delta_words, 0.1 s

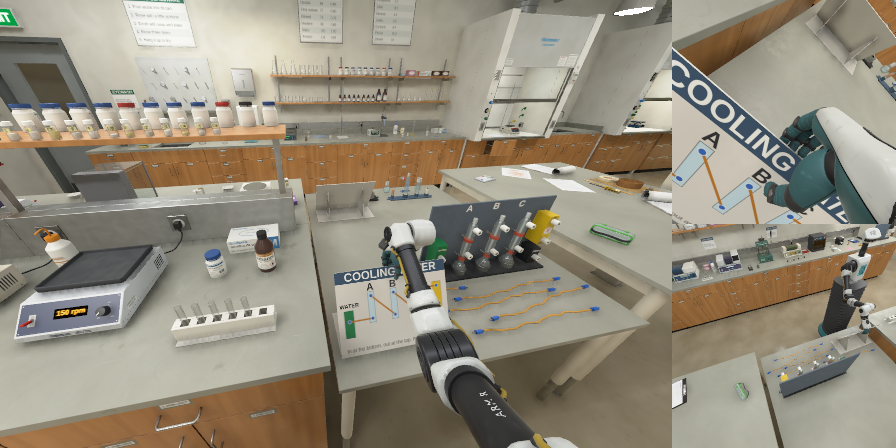R 197 552 603, 4 99 -13, -30 13 94, 46, tips 15 16 124, 21 77 126, 4 77 125, -12 78 122, -27 79 109. Base. Head -16 30. Camera 806, 0 51 86, 100 0 0

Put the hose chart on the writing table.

R right 0 close 8t500504500i500494500m500495500r500495500l500495500
